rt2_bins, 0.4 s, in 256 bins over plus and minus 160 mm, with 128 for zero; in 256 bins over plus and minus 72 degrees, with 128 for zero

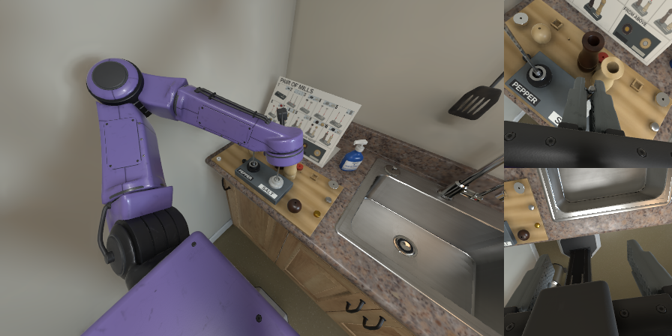R 552 -199 487, 0 0 -100, 0 -100 0, 94. L 481 246 221, 61 33 -72, 47 -88 0, 11. Base. Head 41 49. Camera 109 51 603, 50 43 -75, 66 -75 0

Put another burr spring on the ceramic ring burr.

0 128 128 128 128 128 128 0 128 128 66 128 128 128 255 128 128 128 128 128
